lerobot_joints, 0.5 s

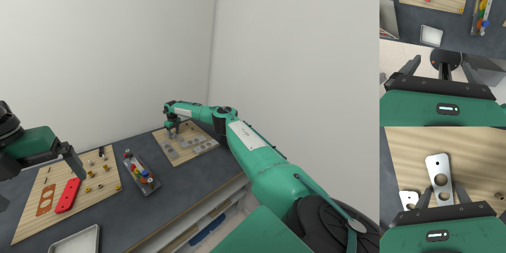R joints 88 27 -100 44 97 -81 -3, 796 -331 27, 0 0 -100, 32 -95 -1, 63. L joints 117 39 -83 120 -60 99 -95, 411 123 317, 0 0 -100, 0 -100 0, 110. Torso joints 550. Base. Head -32 33. Camera 132 -48 561, 71 -44 -55, -53 -85 0
{"right_j1.pos": 88.1, "right_j2.pos": 27.0, "right_j3.pos": -100.5, "right_j4.pos": 43.5, "right_j5.pos": 97.3, "right_j6.pos": -80.9, "right_j7.pos": -2.7, "right_grip.pos": 57, "left_j1.pos": 116.8, "left_j2.pos": 38.6, "left_j3.pos": -83.1, "left_j4.pos": 120.2, "left_j5.pos": -59.8, "left_j6.pos": 99.1, "left_j7.pos": -94.7, "left_grip.pos": 100, "t1.pos": 550.4, "forward.pos": 0.0, "left.pos": 0.0, "turn_left.pos": 0.0, "pan.pos": -32.1, "tilt.pos": 33.0}

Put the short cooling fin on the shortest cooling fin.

{"right_j1.pos": 87.7, "right_j2.pos": 26.8, "right_j3.pos": -100.3, "right_j4.pos": 42.9, "right_j5.pos": 97.3, "right_j6.pos": -80.7, "right_j7.pos": -3.0, "right_grip.pos": 21, "left_j1.pos": 116.8, "left_j2.pos": 38.6, "left_j3.pos": -83.1, "left_j4.pos": 120.2, "left_j5.pos": -59.8, "left_j6.pos": 99.1, "left_j7.pos": -94.7, "left_grip.pos": 100, "t1.pos": 550.4, "forward.pos": 0.0, "left.pos": 0.0, "turn_left.pos": 0.0, "pan.pos": -32.1, "tilt.pos": 33.0}
